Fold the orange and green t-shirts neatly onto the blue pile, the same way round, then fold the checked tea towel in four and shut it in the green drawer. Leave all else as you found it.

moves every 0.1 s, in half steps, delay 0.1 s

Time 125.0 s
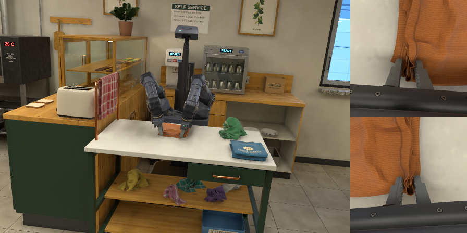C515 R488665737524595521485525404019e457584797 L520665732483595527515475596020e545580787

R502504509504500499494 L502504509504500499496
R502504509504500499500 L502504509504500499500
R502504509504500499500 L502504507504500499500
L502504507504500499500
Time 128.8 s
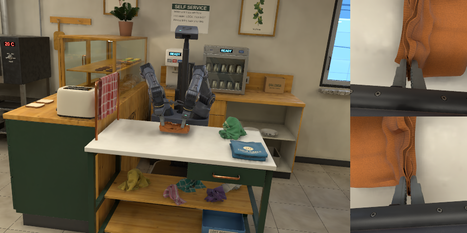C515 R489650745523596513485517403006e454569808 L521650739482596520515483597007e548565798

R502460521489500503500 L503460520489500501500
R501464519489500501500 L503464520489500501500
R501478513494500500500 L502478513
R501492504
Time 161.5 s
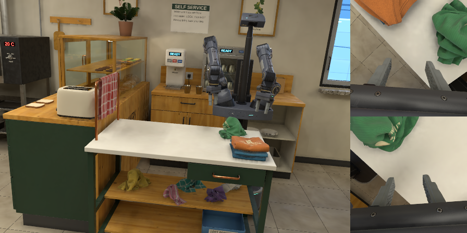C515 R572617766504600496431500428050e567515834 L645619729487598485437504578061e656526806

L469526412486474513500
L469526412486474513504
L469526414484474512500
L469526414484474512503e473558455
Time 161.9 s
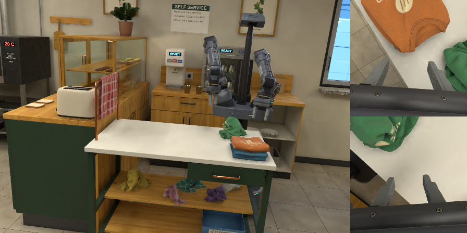C515 R572617766504600496431500428050e567515834 L637625709483594472423505563069e652536795

L467526413486476513500e473564455
L467526413486476513504
L469526412484474512500
L469526412484474512504
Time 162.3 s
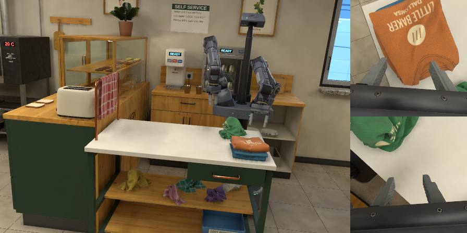C515 R572617766504600496431500428050e567515834 L630631693481590461413503550076e648547788

L469524412484474512500
L476526431489480509500
L488530463
L495532482
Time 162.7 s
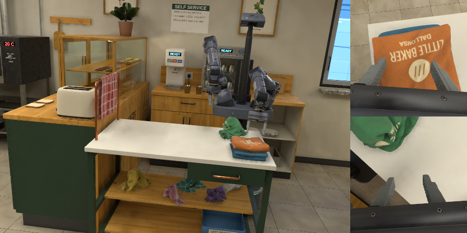C515 R572617766504600496431500428050e567515834 L624637675483585450406500533080e645564779

L497530489498500501500
L499532489
L499532489
L499532489
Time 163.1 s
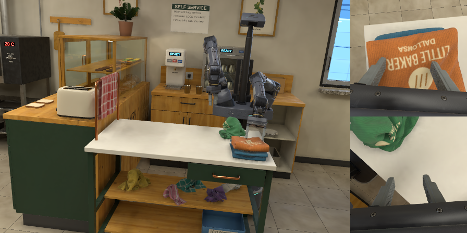C515 R572617766504600496431500428050e567515834 L622645671482584449405500532080e646571775

L499532489
L499524489
L497510489
L495500488
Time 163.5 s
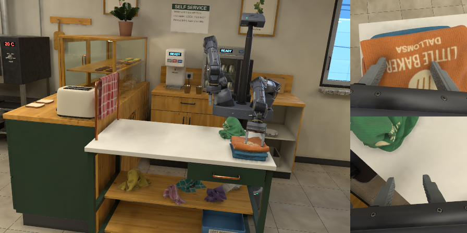C515 R572617766504600496431500428050e567515834 L622652668482584449405500532080e648580772

L493500488
L493498490
L493498490
L493498488
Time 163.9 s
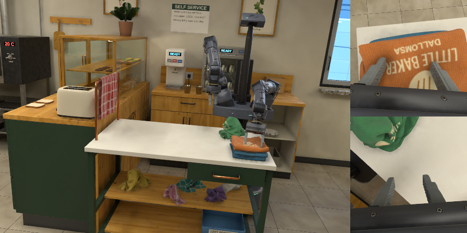C515 R572617766504600496431500428050e567515834 L620652665482584449405500532080e651586769

L495500490
L496498491
L497498495
L498498499
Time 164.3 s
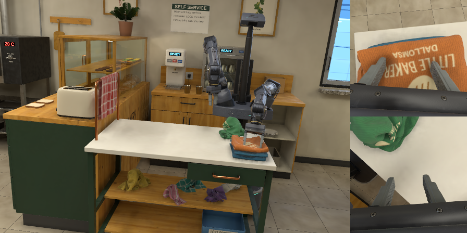C515 R572617766504600496431500428050e567515834 L618652663482584449405500532080e657595765

L499498502
hold
hold
hold
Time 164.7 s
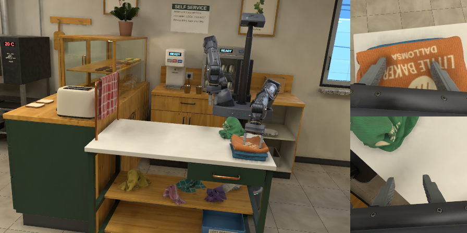C515 R572617766504600496431500428050e567515834 L618652662482584449405500532080e659597765

hold
L504494514502500501496
L506492529502498499500
L503490538504498499500e443434538
L508494538504498499500
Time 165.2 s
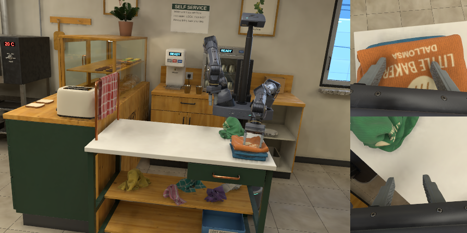C515 R572617766504600497431500428050e567515834 L618651666483585449405500532080e649584770

L511494534504498499500
L507492535507498498497
L509488555509498496500
L514484581513496498497
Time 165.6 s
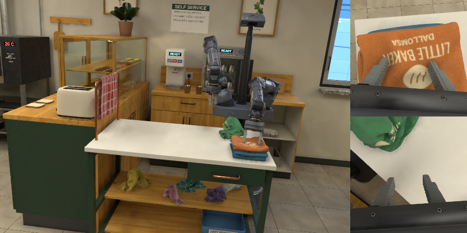C515 R572617766504600497431500428050e567515834 L619650672484586452405499531073e645578774

L515480598515496498500
L517482601516496496500e471434556
L518482597516496496500e476444555
R502498501 L518480597516496496495
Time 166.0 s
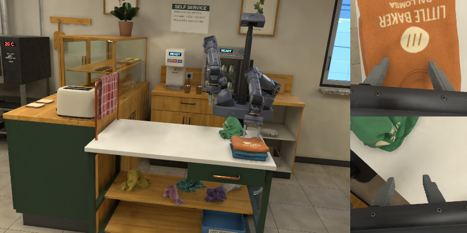C515 R572617766504600497431500428050e567515834 L622646691487591460404498528070e638561786

L518480597516494496500
L517480599516494494497
L519480599516496494500
L519482595516496496497e493462554
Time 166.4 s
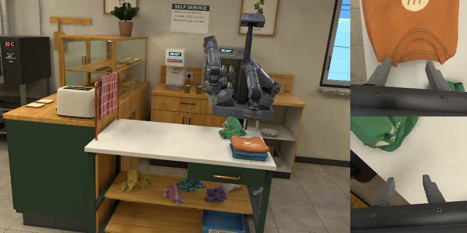C515 R572617766504600497431500428050e567515834 L626642712491595470403499525062e635549799

L518482597516494496500e492466556
L517480599516494496497e496466557
L518480597516496496500e501466554
L518480597516496496497e503468555
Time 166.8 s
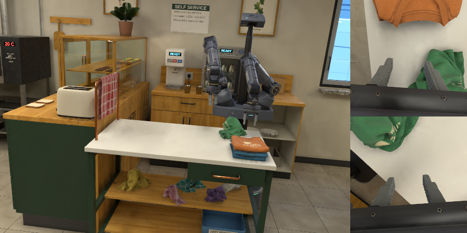C515 R572617766504600497431500428050e567515834 L630639733495598481402499521056e635540812

L516480596516496496500e505472556
L516480596516496496497e509474555
L518480597516494496500e511474557
L517480592516494496500e512476553
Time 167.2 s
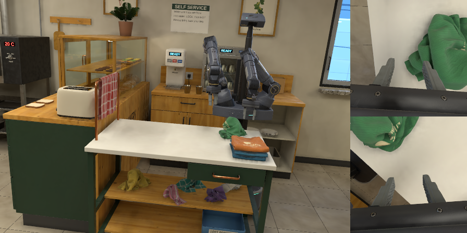C515 R572617766504600497431500428050e567515834 L634634757498600493402499518050e637531828

L513486564511496497500
L507496525
hold
hold
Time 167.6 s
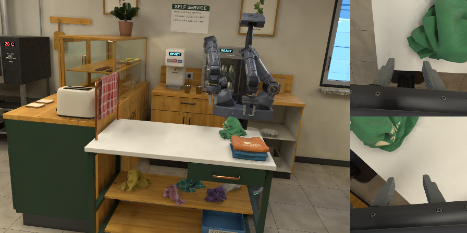C515 R572617766504600497431500428050e567515834 L636632768500600499401500515050e638529833

hold
hold
R487498511496504499503 L499508504495514503500
R471498521495508496505 L496520507492528506500
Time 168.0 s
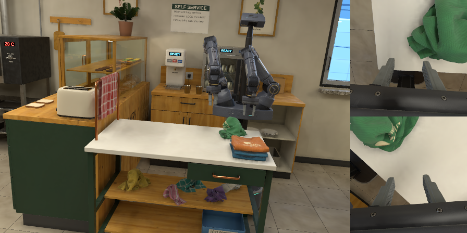C515 R571617767504600495430500428050e567515835 L636633768499600498402499519050e639529833

R464498525493510494500 L493524510490534507500
R464498523493510494508 L493524510490534507503
R466498524495510496500 L495524509490534505500
R466498524495510496503 L496522507490532507500e519490485
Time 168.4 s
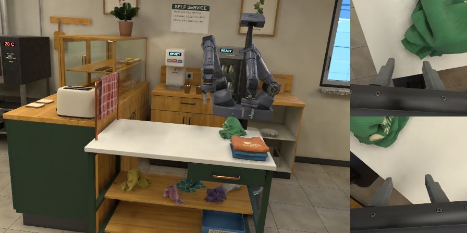C515 R563617771507599491425500433058e565515841 L634638769493600493409497541051e642526831

R467498522493510496500 L495524509490534507500
R466498524493510496503 L495522509490532507500
R466498524495510494500 L495524509490532507500
R466498524495510494503 L495524509490534507500
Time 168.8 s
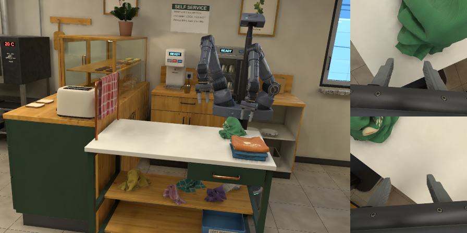C515 R555617777511598485420499440064e563514848 L632644771485598487424497565053e649523824

R467498522495510496500 L495524509490534505500
R464498523493510496503 L495524511490534507503
R464500523493510496500 L495524511491534508500
R469498522495510496500 L494524507492530506500
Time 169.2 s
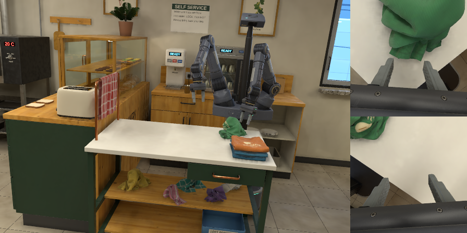C515 R548617781513597480416500445070e563514852 L631649773477596485441498581053e656522814

R483498514 L491528502494518505500
R494498507498502499500 L490536499
L489540495
L489538495
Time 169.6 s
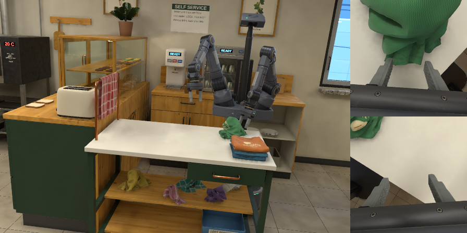C515 R544617783513597477414500449070e563514854 L629657773473595485450500587056e664526800

L494530498
R504498501 L500518500
L502512501500500500497
L502512501
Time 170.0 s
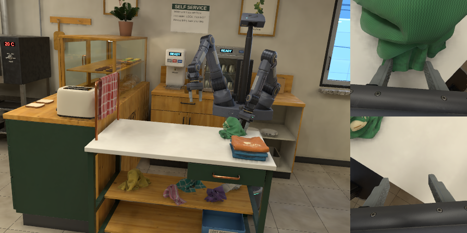C515 R544617783513597477414500449070e563514854 L627663772473595485450499587056e665532791

L502514501
L501514502499500502490
hold
L503502503500500500510
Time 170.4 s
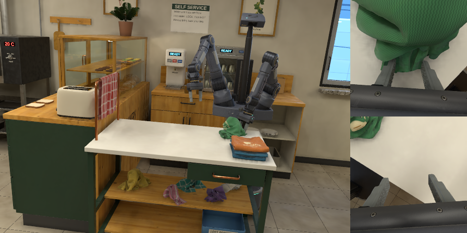C515 R544617783513597477414500449070e563514854 L627665772473595485450500587045e667535787

hold
hold
hold
hold
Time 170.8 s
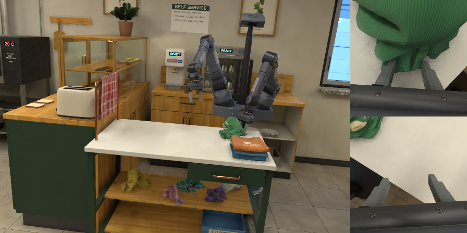C515 R544617783513597477414500449070e563514854 L627665772473595484450500587051e666535787

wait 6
L501502502500500500492
hold
hold
hold
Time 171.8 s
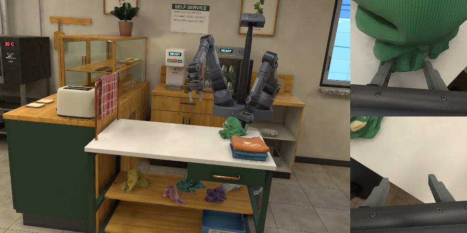C515 R544617783513597478414500449070e563514854 L627665772473595484450501587049e666535787

L503502503
hold
L501502502502500501494
hold
hold
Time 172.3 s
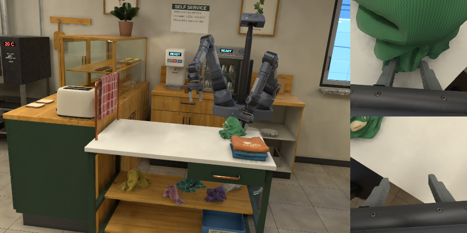C515 R544617783513597478414500449070e563514854 L627665772473595484450500587042e666535787

hold
L503502503502500501494
hold
hold
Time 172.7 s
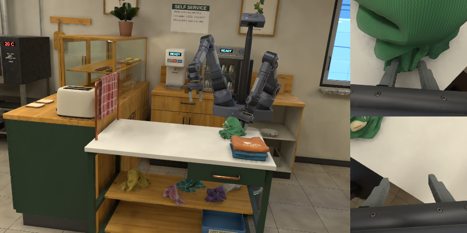C515 R544617783513597477414500449070e563514854 L627665772473595484450500587036e666535787

hold
L501502502500500500494
hold
L501502504
hold
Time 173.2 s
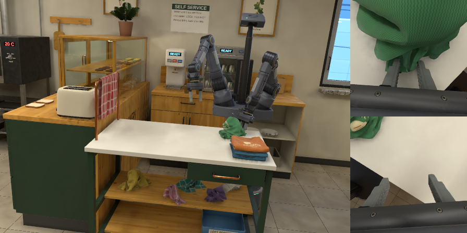C515 R544617783513597477414500449070e563514854 L627665772473595484450500587030e666535787

L501502504502500501493
hold
hold
hold
L503502503500500500494
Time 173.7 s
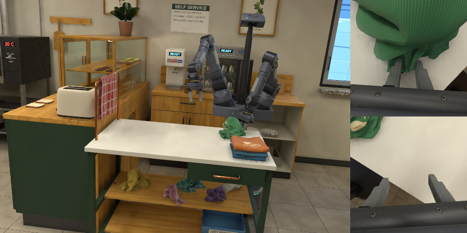C515 R544617783513597477414500449070e563514854 L627665772473595484450500587023e666535787

hold
hold
hold
L501502502502500501494
hold
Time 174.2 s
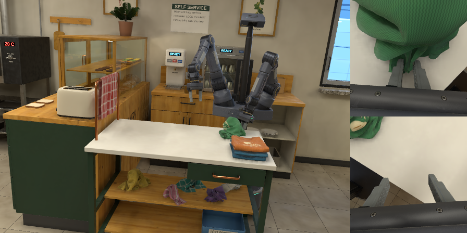C515 R544617783513597478414500449070e563514854 L627665772473595484450500587012e666535787

hold
R502498501
L501502502500500500496
hold
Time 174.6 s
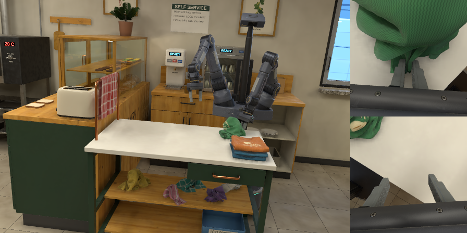C515 R544617783513597477414500449070e563514854 L627665772473595484450500586007e666535787

hold
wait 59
L499474502499498504500
L494446500496496505500
L492434500496494507500
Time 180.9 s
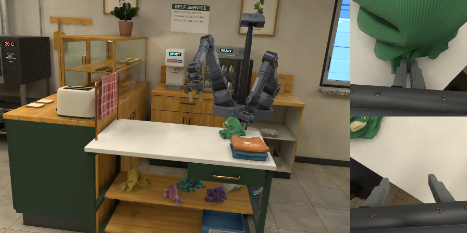C515 R544617783513597478414500449070e563514854 L627663772472595484449500586006e667533788

L492434500496492507500
L492432498496492507500
L490434497496494507500
L492432498496494507500e485464587
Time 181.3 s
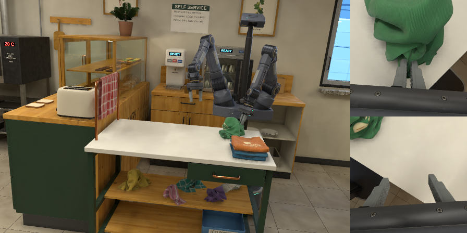C515 R544617783513597478414500449070e563514854 L625649771469593479445500583006e667522803

L492432498494492507500e485470589
L488432497494492507500e500474579
L488430497493494509500e513478570
L490430497491494510500e517480565
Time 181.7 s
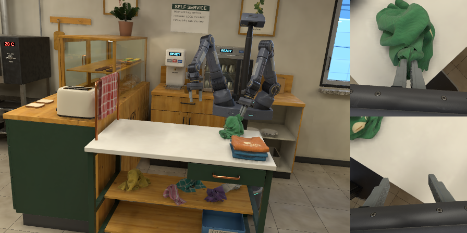C515 R544617783513597478414500449070e563514854 L622634770465590474440500580006e666515822

L488428497491494510500
R503498503 L488426497491494510500
L488430497491494510500
L487428496491492510500
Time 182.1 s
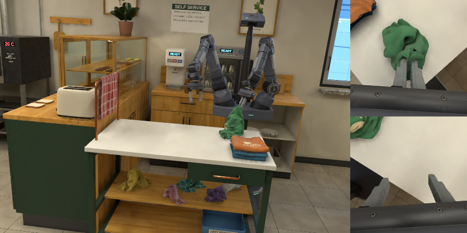C515 R544617783513597478414500449070e563514854 L619616769459585466437500577006e672511839

L487428496491492510500
L488428497491494510500
L488430497491494510500e510502551
L487428496491494510500
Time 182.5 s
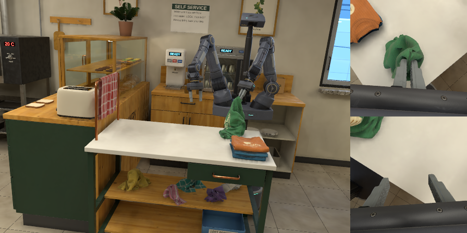C515 R544617783513597478414500449070e563514854 L617603768455580460433500574006e675510847

L487428496489494509500
L489426495489492509500
L490432497491492510500
L494458500
